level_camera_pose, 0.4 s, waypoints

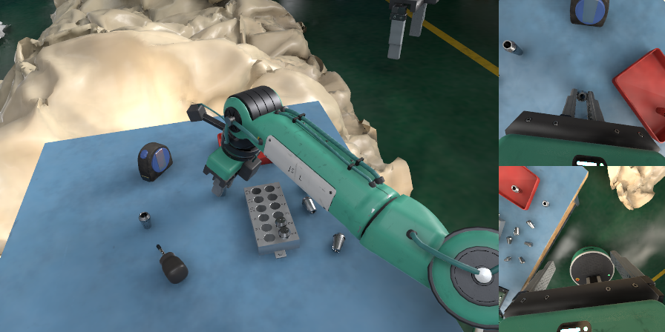R 279 326 769, 0 100 0, 58 0 82, 110. L -90 520 594, -35 91 23, 58 1 82, 20. Camera 545, -5 62 78, 100 7 0
R570581442500600500558500582110 L477630399465591523558501582020

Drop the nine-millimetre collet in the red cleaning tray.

L477620399465591523558501582000
